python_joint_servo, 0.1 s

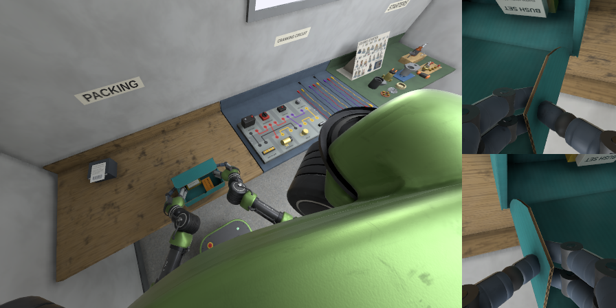R joints -28 -32 119 -58 -54 -28, 440 -128 165, 82 34 -45, -29 94 17, 0, tips 0 -6 142, 12 8 145, -12 7 145. L joints -44 -28 116 -62 -73 -18, 430 92 164, 85 -27 -45, 21 96 -17, 0, tips 0 6 141, 12 -9 144, -12 -6 144. Torso joints 781. Base. Camera 89 -32 920, 44 -24 -87, -48 -88 0
right.servo_j([-0.490, -0.551, 2.070, -1.014, -0.945, -0.485])
right.gripper.move(0.000)
right.move_thumb(0.000, -0.006, 0.142)
right.move_index(0.012, 0.008, 0.145)
right.move_middle(-0.012, 0.007, 0.145)
left.servo_j([-0.762, -0.485, 2.031, -1.079, -1.272, -0.309])
left.gripper.move(0.000)
left.move_thumb(0.000, 0.006, 0.141)
left.move_index(0.012, -0.009, 0.144)
left.move_middle(-0.012, -0.006, 0.144)
torso.move(0.781)
base.move(0.000, 0.000, 0.000)

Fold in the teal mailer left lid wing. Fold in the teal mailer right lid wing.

right.servo_j([-0.588, -0.587, 1.883, -1.421, -0.899, 0.047])
right.move_thumb(0.000, 0.015, 0.129)
right.move_index(0.012, -0.016, 0.130)
right.move_middle(-0.012, -0.013, 0.133)
left.servo_j([-0.900, -0.506, 1.840, -1.342, -1.282, 0.084])
left.move_thumb(0.000, -0.013, 0.131)
left.move_index(0.012, 0.014, 0.130)
left.move_middle(-0.012, 0.011, 0.134)
